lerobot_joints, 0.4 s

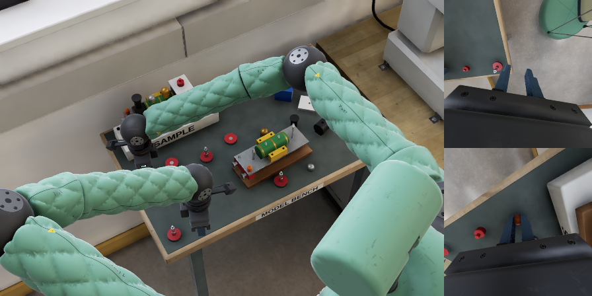R joints 84 21 -109 77 -92 68 -2, 884 -38 23, 1 0 -100, 86 -51 1, 13. L joints 115 21 -130 127 92 -53 151, 556 12 172, 1 0 -100, -82 58 -1, 31. Torso joints 800. Base. Camera -73 438 1552, 45 -37 -81, -67 -74 -4
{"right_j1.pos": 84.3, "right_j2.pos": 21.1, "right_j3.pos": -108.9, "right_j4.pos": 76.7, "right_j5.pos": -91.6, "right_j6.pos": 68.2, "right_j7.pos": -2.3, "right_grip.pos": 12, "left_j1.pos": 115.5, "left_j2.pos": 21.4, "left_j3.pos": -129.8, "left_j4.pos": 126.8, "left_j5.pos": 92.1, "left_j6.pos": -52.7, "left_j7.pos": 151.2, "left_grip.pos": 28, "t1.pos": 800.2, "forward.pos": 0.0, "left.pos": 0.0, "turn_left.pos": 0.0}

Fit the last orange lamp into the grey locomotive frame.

{"right_j1.pos": 86.6, "right_j2.pos": 26.6, "right_j3.pos": -109.0, "right_j4.pos": 84.9, "right_j5.pos": -92.3, "right_j6.pos": 69.0, "right_j7.pos": 0.2, "right_grip.pos": 6, "left_j1.pos": 115.5, "left_j2.pos": 21.3, "left_j3.pos": -129.8, "left_j4.pos": 126.8, "left_j5.pos": 92.1, "left_j6.pos": -52.7, "left_j7.pos": 151.3, "left_grip.pos": 28, "t1.pos": 800.3, "forward.pos": 0.0, "left.pos": 0.0, "turn_left.pos": 0.0}
